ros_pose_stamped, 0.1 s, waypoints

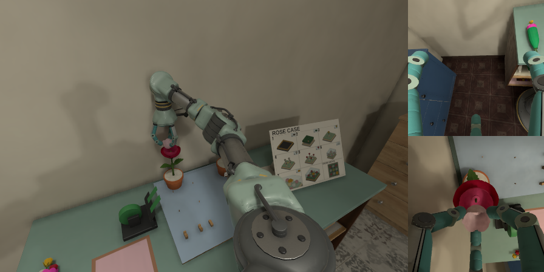R 516 -564 260, 1 0 -100, -30 95 0, 36, tips 0 -25 146, 22 13 146, -24 13 146. L 334 434 402, 73 -24 -64, -15 -97 19, 142, tips 0 82 147, 71 -41 147, -71 -41 147. Base. Head -61 31. Camera 69 -79 668, 42 -75 -51, -87 -49 0
right_pose: {position: {x: 0.5165, y: -0.5636, z: 0.2595}, orientation: {x: -0.151, y: 0.988, z: 0.001, w: 0.004}}
right_gripper: {position: 0.0361}
right_thumb: {thumb_x: 0.0000, thumb_y: -0.0252, thumb_z: 0.1462}
right_index: {index_x: 0.0220, index_y: 0.0131, index_z: 0.1462}
right_middle: {middle_x: -0.0239, middle_y: 0.0135, middle_z: 0.1459}
left_pose: {position: {x: 0.3343, y: 0.4339, z: 0.4020}, orientation: {x: 0.904, y: -0.027, z: 0.409, w: 0.118}}
left_gripper: {position: 0.1421}
left_thumb: {thumb_x: 0.0000, thumb_y: 0.0820, thumb_z: 0.1466}
left_index: {index_x: 0.0711, index_y: -0.0410, index_z: 0.1465}
left_middle: {middle_x: -0.0711, middle_y: -0.0410, middle_z: 0.1465}
base: {forward: 0.0000, left: 0.0000, turn_left: 0.000}
head: {pan: -1.058, tilt: 0.534}

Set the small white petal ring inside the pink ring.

right_pose: {position: {x: 0.5170, y: -0.5645, z: 0.2576}, orientation: {x: -0.150, y: 0.989, z: -0.004, w: 0.005}}
right_gripper: {position: 0.0217}
right_thumb: {thumb_x: 0.0000, thumb_y: -0.0224, thumb_z: 0.1455}
right_index: {index_x: 0.0183, index_y: 0.0107, index_z: 0.1445}
right_middle: {middle_x: -0.0196, middle_y: 0.0112, middle_z: 0.1448}
left_pose: {position: {x: 0.3345, y: 0.4342, z: 0.4020}, orientation: {x: 0.904, y: -0.027, z: 0.409, w: 0.118}}
base: {forward: -0.0004, left: 0.0000, turn_left: 0.000}
head: {pan: -1.044, tilt: 0.536}
